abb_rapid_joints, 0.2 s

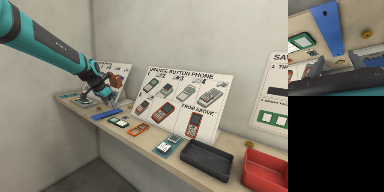R joints -6 -16 130 -22 42 43, 563 -4 55, 47 -20 -86, 40 92 0, 70. Camera -39 -373 319, 92 28 -28, 30 -95 5
MoveAbsJ [-6.0,-16.2,129.5,-22.2,41.6,43.0], vmax, fine, tool0;
g_MoveTo 69.8;

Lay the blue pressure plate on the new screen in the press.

MoveAbsJ [-6.5,-16.7,130.0,-22.5,41.9,43.7], vmax, fine, tool0;
g_MoveTo 55.8;
